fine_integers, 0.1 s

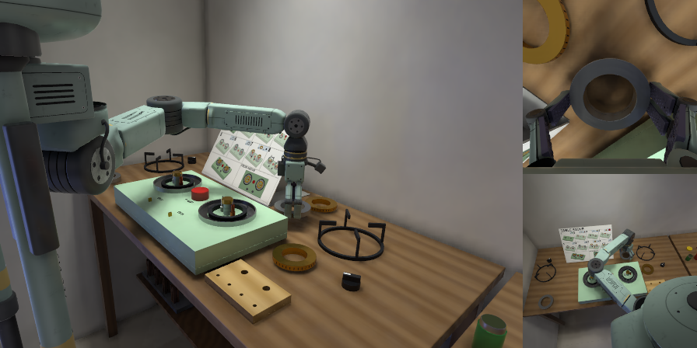R 748 -151 40, 0 0 -100, -84 -54 0, 105. Base. Camera -51 -640 445, 76 57 -31, 61 -79 3
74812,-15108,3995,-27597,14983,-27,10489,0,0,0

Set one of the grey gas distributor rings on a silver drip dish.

73368,-14525,8226,-27588,14986,6,9533,1,1,1
